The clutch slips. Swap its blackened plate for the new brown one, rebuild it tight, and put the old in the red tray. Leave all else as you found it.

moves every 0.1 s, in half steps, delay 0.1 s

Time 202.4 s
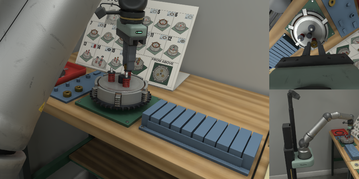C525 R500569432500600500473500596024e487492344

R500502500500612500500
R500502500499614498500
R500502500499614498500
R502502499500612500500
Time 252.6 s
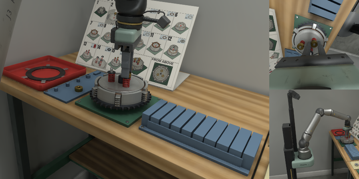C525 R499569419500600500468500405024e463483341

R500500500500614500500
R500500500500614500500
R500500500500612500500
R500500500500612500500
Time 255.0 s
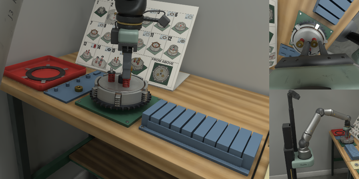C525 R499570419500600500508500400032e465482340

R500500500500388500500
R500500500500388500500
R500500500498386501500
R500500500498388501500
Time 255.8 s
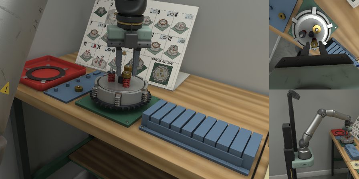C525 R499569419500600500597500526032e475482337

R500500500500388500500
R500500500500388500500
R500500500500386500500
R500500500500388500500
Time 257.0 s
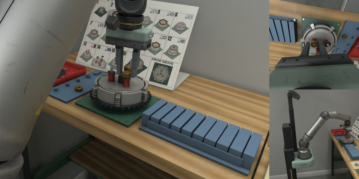C525 R499570419501600500404500528032e491485332

R498500501500498500500
hold
R500500500500500500468
hold
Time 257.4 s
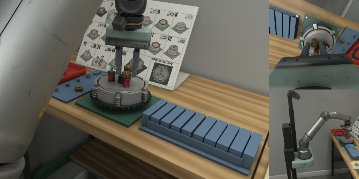C525 R499570419500600500402500519032e492486332

hold
hold
R500500500501508502500
R500500500500548500500
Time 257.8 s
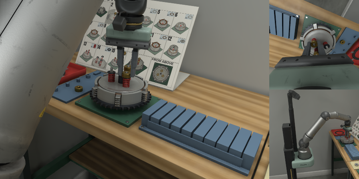C525 R499570419500600500402500520023e492486332

R500500500500592500500
R500500500500610500500
R500500500500612500500
R500500500500612500500
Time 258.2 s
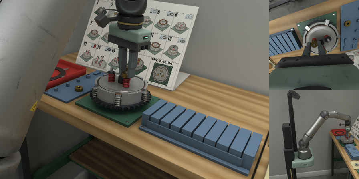C525 R499570419500600500437500577023e488484333

R500500500500612500500
R500500500500614500500
R500500500500614500500
R500500500500612500500
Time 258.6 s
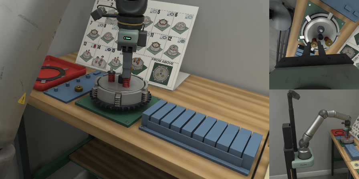C525 R499570419500600500519500598023e482483334

R500500500499612498500
R500500500499612498500
R500500500500614500500
R500500500500614500500
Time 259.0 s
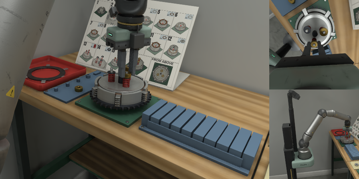C525 R499570419500600500587500549023e477482336

R500500500500612500500
R500500500500612500500
R500500500500612500500
R500500500500612500500
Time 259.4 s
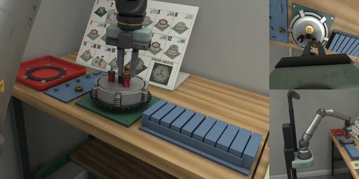C525 R499570419500600500593500464023e472482337

R500500500500612500500
R500500500500614500500
R500500500500614500500
R500500500500612500500
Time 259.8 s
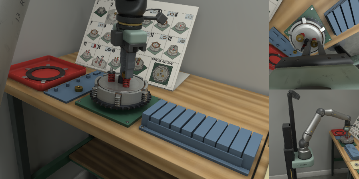C525 R499570419500600500532500405023e467482339

R500500500500612500500
R500500500500612500500
R500500500500612500500e471506514
R500500500500614500500
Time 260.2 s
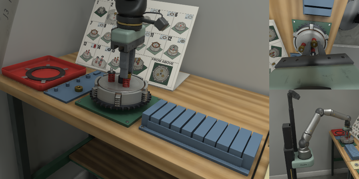C525 R499570419500600500449500414023e463483341

R500500500500614500500
R500500500500612500500
R500500500500612500500
R500500500500614500500
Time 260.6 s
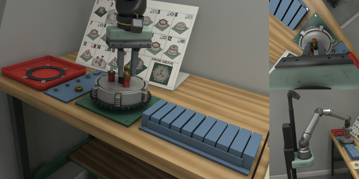C525 R499570419500600500401500484023e456484344

R500500500500606500500
R500500500500564500500
R500500500500522500500
hold
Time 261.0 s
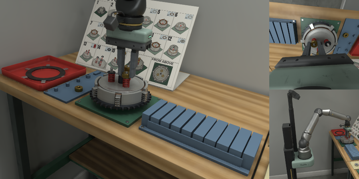C525 R499570419500600500410500543023e452486346

hold
R500500500500504500510
R500500500500504500509
hold
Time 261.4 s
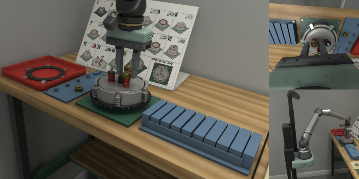C525 R499570419500600500410500544032e452486346

hold
R500492500
R500476500
R492466503500478500500
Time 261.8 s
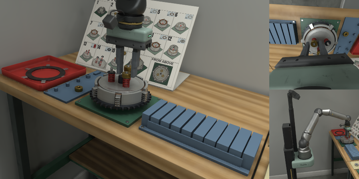C525 R499568419500600500411500545032e452486346

R480468510500440500500
R469478518500414500500
R456490525500402500500
R447498529500400500500
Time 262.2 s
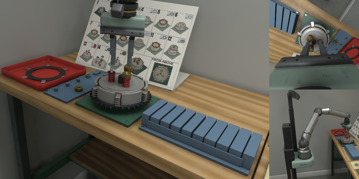C525 R494563422500600500400500497032e453484343

R442504530500400500500
R441510531498400501500
R440510534500400500500
R442514532500400500500
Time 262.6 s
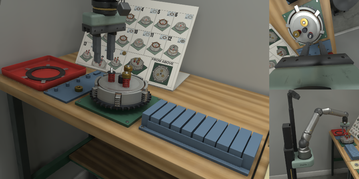C525 R481564429500600500432500427032e453485345

R444518528500400500500
R451524528500400500500
R459528522500400500500
R464536519501400502500
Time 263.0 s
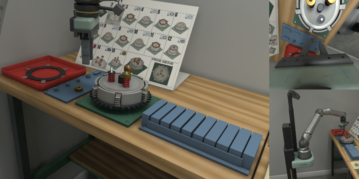C525 R469568435501600500502500400032e453488348

R472542516501400502500
R479550512500400500500
R486558508500400500500
R491558504500408500500
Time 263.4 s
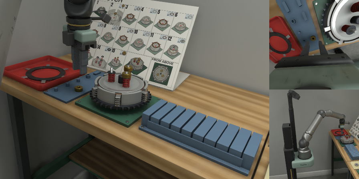C525 R463579438500600500572500431032e456491352

R497554500500420500500
R500538500500442500500
R500516500500474500500
hold
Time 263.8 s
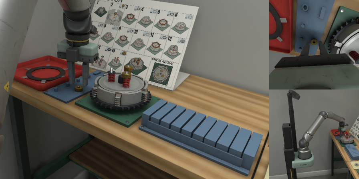C525 R463588439500600500597500476032e460495355

hold
hold
R500516500
R501530502
R501522502
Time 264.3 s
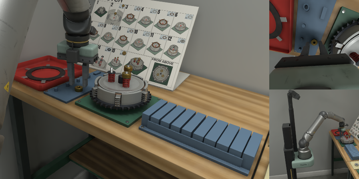C525 R463590439500600500597500477032e460495356

hold
hold
hold
R500500500500500500468
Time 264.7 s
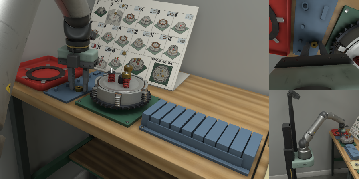C525 R463593439500600500597500477032e460496357

hold
hold
hold
R500486500500478500500
R500462500500440500500
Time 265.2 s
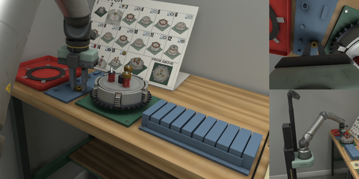C525 R463593439500600500597500477024e460496357

R502442499500410500500
R503434498500396500500
R505436496500390500500
R511442495500388500500
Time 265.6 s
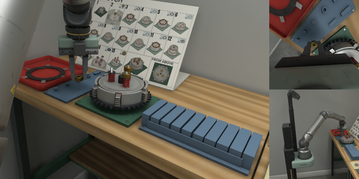C525 R463581439500600500593500538024e465493353

R520446490500388500500
R526452488500388500500
R533460484500390500500
R540468481500390500500
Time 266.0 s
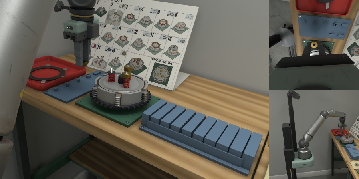C525 R467569437500600500531500595024e472490348

R550476476500388500500
R554482473500388500500
R556488472500390500500
R554494473500390500500
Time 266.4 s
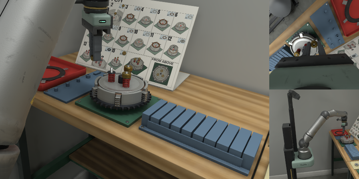C525 R478563431500600500448500586024e481488342

R546502479499396498500
R531514485500408500500
R517516493500434500500e518504494
R508508497500470500500
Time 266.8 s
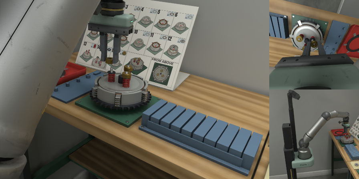C525 R487564427500600500403500524024e490488338

hold
hold
R500504500
R500508500
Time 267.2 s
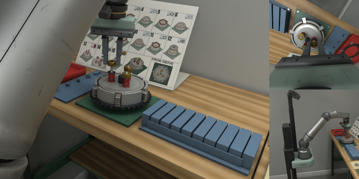C525 R488565426500600500401500510024e491488337

R502518499
R500522500500508500500
R500516500500548500500
R500504500500590500500
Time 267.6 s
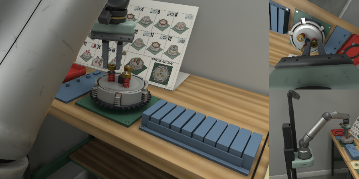C525 R488568426500600500401500513024e491489338

R500502500500610500500
R500502500500614500500
R500502500500612500500
R500502500500612500500
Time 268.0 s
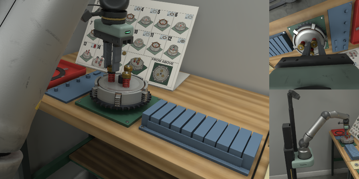C525 R488569426500600500438500579024e485487339

R502502499500614500500
R502502499500614500500
R502502499500612500500
R502502499500612500500
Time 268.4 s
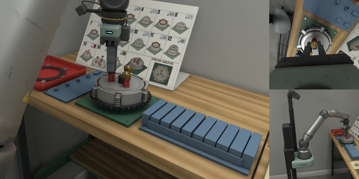C525 R488569426500600500521500598024e480485339

R502502499500614500500
R502502499500612500500
R500502497498612501500
R500502497498614501500
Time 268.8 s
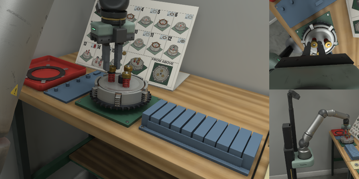C525 R488569426500600501588500547024e474484340

R500502497498612501500
R500502497498612501500
R500502497498614501500
R499502498498614501500
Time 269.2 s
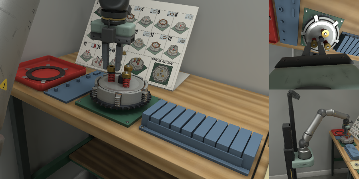C525 R489569426500600501593500462024e469484341

R499502498498612501500
R499502498500612500500
R499502498500612500500
R499502498500612500500
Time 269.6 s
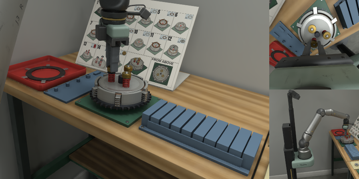C525 R489569426500600500531500405024e464484343

R499502498500612500500
R499502498500614500500
R499502498500614500500
R500502500500612500500
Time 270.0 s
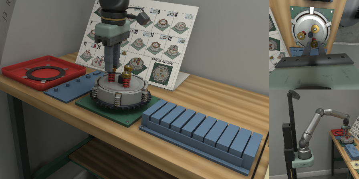C525 R489569426500600500447500415024e459485344

R500502500500612500500
R500502500500612500500
R500502500500612500500
R500502500500604500500
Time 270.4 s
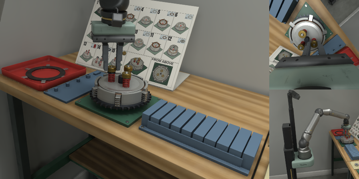C525 R489569426500600500401500487024e453486346

R500502500500566500500
hold
hold
R500502500500500500500
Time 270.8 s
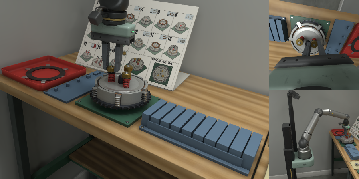C525 R488569426500600500407500536024e450487347

hold
R500502500500500500510
R500502500500500500508
R500502500500490500500
R500500500500450500500
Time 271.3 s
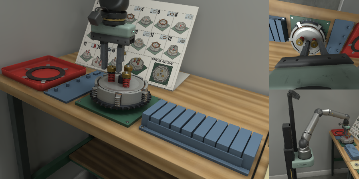C525 R489569426500600500407500537033e450487347

R500500500500408500500
R500498500500392500500
R500498500500388500500
R501500502501386502500
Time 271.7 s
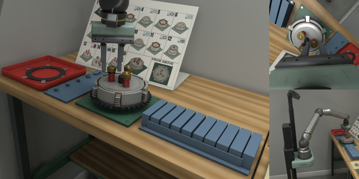C525 R488569426500600500402500479032e454486346

R500500500501388502500
R500500500500388500500
R500500500500388500500
R501500502500388500500
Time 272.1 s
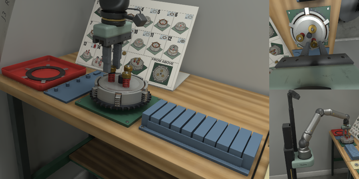C525 R488569426500600500453500412032e460485344

R500498500500388500500
R500500500500386500500
R500500500500386500500
R500500500500388500500
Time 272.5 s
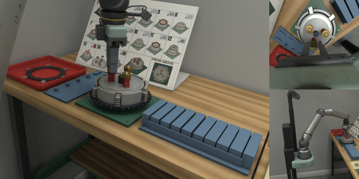C525 R489569426500600500538500408032e465484343

R500500500500388500500
R502500499500388500500
R500500500500388500500
R500500500500388500500
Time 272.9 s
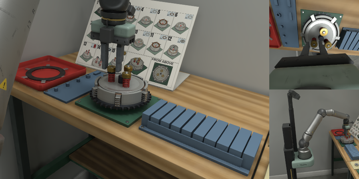C525 R489569426500600500595500470032e470484341

R500500500500388500500
R500500500500388500500
R500500500500388500500
R500500500500388500500
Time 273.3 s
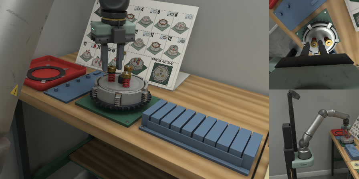C525 R488569426500600500584500553032e475484340

R500500500500386500500
R500500500500386500500
R500500500500388500500
R500500500500388500500e518504497
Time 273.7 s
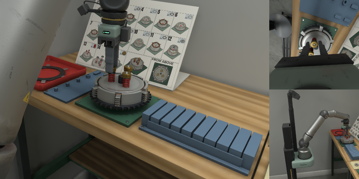C525 R489569426500600500513500599032e481486339

R500500500500388500500
R499500498500388500500
R502500499500388500500
R500500500500388500500
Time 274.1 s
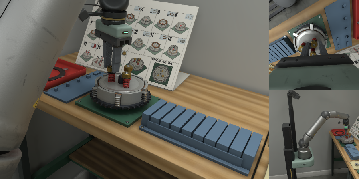C525 R488569426500600500433500574032e486487339

R500500500500396500500
R500500500500436500500
R500500500500478500500
hold
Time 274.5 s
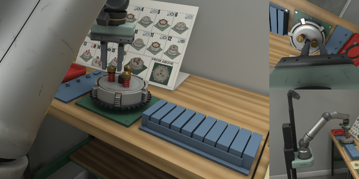C525 R489569426500600500401500512032e491489338

R500500500
R500500500501502502468
hold
R500500500500500500500
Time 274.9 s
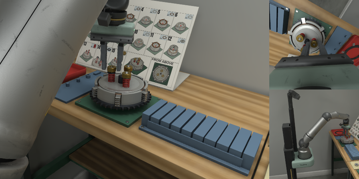C525 R488569426500600500401500511023e491489338

hold
R500500500500508500500
R500500500500548500500
R500500500500590500500
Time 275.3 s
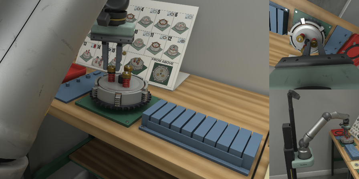C525 R488569426500600500402500518023e491489338

R500500500500610500500
R500500500500614500500
R500500500500612500500
R500500500500612500500
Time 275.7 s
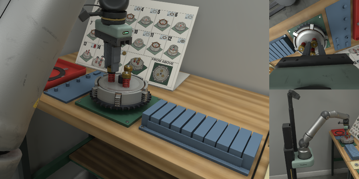C525 R488569426500600500448500585023e485486339

R502500499500614500500
R502500499500614500500
R502500499500612500500
R502500499500612500500
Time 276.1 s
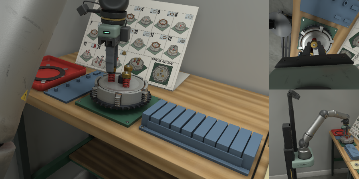C525 R488569426500600500532500595023e479485339

R502500499500612500500
R502500499500612500500
R500500497500612500500
R500500497500614500500
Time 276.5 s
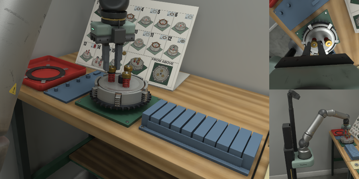C525 R488569426500600500593500537023e474484341

R500500497500612500500
R500500497498612501500
R500500497498612501500
R499500498500612500500
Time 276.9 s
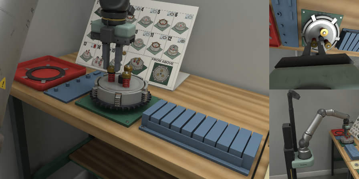C525 R489569426500600500588500453023e469484342

R499500498500614500500
R499500498500614500500
R499500498500612500500
R499500498500612500500
